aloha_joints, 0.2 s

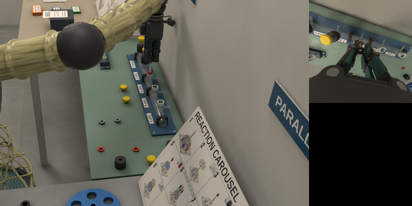R joints 114 21 76 92 -67 -85 60, 744 58 152, -1 0 -100, 14 -99 -1, 16. Torso joints 471. Camera 616 -1268 881, 9 81 -58, 100 -7 7
[1.987, 0.362, 1.334, 1.602, -1.177, -1.481, 1.040, 0.15, 0.471]

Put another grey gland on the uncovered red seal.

[1.984, 0.362, 1.328, 1.607, -1.180, -1.473, 1.043, 0.11, 0.471]
